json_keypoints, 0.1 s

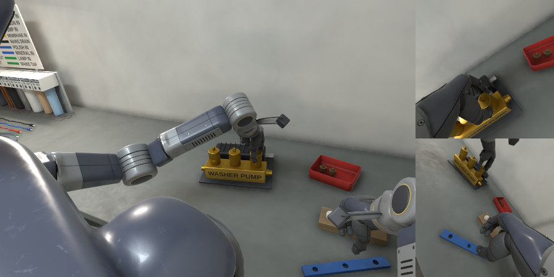R 447 -339 96, 0 0 -100, 84 54 0, 28, tips 15 26 125, 24 68 126, 7 69 126, -10 41 66, -22 39 59. L 639 -39 103, 0 -1 -100, -97 -24 0, 30, tips 15 -24 124, 25 -69 126, 6 -71 125, -9 -40 59, -21 -40 53. Base. Camera -1 -333 594, 69 51 -51, 54 -84 -11
{"right": {"points": [447.1, -339.7, 215.6, 427.3, -352.2, 95.5, 467.3, -326.3, 95.7], "thumb": [14.9, 25.5, 124.7], "index": [24.0, 67.8, 125.5], "middle": [6.8, 68.6, 125.8], "ring": [-9.7, 40.5, 66.0], "little": [-21.5, 39.3, 59.1]}, "left": {"points": [638.7, -37.8, 222.9, 614.5, -45.3, 103.0, 663.1, -33.1, 102.9], "thumb": [15.0, -24.5, 124.1], "index": [24.6, -68.7, 125.6], "middle": [6.4, -70.5, 125.0], "ring": [-9.5, -40.1, 58.6], "little": [-21.2, -39.7, 53.3]}, "base": [0.0, 0.0, 0.000]}

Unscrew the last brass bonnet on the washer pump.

{"right": {"points": [446.7, -339.7, 215.7, 426.9, -352.2, 95.6, 467.0, -326.4, 95.8], "thumb": [14.8, 25.7, 124.7], "index": [24.0, 67.9, 125.5], "middle": [6.7, 68.6, 125.7], "ring": [-9.8, 40.6, 65.8], "little": [-21.4, 39.3, 59.2]}, "left": {"points": [638.9, -38.8, 223.2, 624.6, -49.6, 103.2, 652.3, -27.9, 103.1], "thumb": [16.6, -35.0, 121.6], "index": [23.1, -61.7, 124.1], "middle": [6.3, -64.5, 123.5], "ring": [-9.5, -40.6, 57.4], "little": [-20.9, -40.0, 52.7]}, "base": [0.1, 0.0, 0.000]}
